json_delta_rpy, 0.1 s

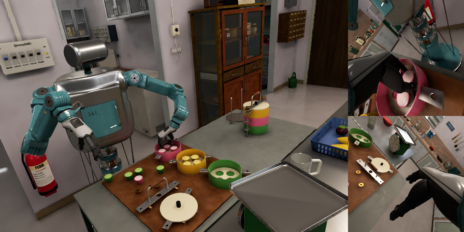R 561 -141 302, 0 0 -100, 94 35 0, 96, tips 15 -12 123, 21 106 124, 4 106 125. L 317 288 43, 0 0 -100, 27 96 0, 23, tips 15 -20 124, 15 -71 125, 7 -45 63. Base. Camera 1383 -194 714, -82 43 -38, 50 86 -11

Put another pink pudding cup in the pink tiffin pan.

{"left": {"position": {"x": 0.2, "y": 0.0, "z": 0.8}, "grip": 0.08, "thumb": {"thumb_x": -0.2, "thumb_y": 1.8, "thumb_z": 0.2}, "index": {"index_x": -0.5, "index_y": -3.4, "index_z": 0.9}}}
